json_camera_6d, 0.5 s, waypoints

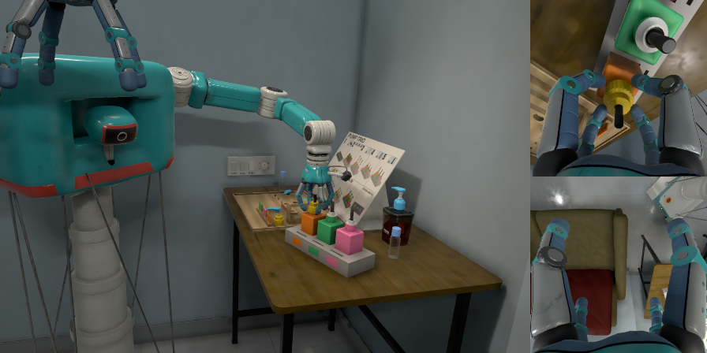R -193 -105 396, -3 97 26, 54 -20 82, 126, tips 0 -73 123, 72 0 123, 0 72 123, -72 0 123. L 142 87 1075, -3 96 27, 22 26 -94, 43, tips 0 28 123, 29 0 123, 0 -28 123, -28 0 123. Base. Camera 1222, 3 -97 -26
{"right": {"position": [-0.193, -0.105, 0.396], "rotation": [-0.844, -0.164, 0.511, 0.535, -0.199, 0.821], "gripper": 0.126, "thumb": [0.000, -0.073, 0.123], "index": [0.072, 0.000, 0.123], "middle": [0.000, 0.072, 0.123], "ring": [-0.072, 0.000, 0.123]}, "left": {"position": [0.142, 0.087, 1.075], "rotation": [0.975, -0.035, 0.221, 0.222, 0.265, -0.938], "gripper": 0.043, "thumb": [0.000, 0.028, 0.123], "index": [0.029, 0.000, 0.123], "middle": [0.000, -0.028, 0.123], "ring": [-0.028, 0.000, 0.123]}, "base": [0.000, 0.000, 0.000]}

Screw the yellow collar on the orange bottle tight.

{"right": {"position": [-0.193, -0.105, 0.396], "rotation": [-0.844, -0.164, 0.511, 0.536, -0.199, 0.821], "gripper": 0.126, "thumb": [0.000, -0.073, 0.123], "index": [0.072, 0.000, 0.123], "middle": [0.000, 0.072, 0.123], "ring": [-0.072, 0.000, 0.123]}, "left": {"position": [0.143, 0.087, 1.075], "rotation": [0.262, -0.255, 0.931, 0.964, 0.109, -0.242], "gripper": 0.044, "thumb": [0.000, 0.028, 0.123], "index": [0.028, 0.000, 0.123], "middle": [0.000, -0.028, 0.123], "ring": [-0.029, 0.000, 0.123]}, "base": [0.000, 0.000, 0.000]}
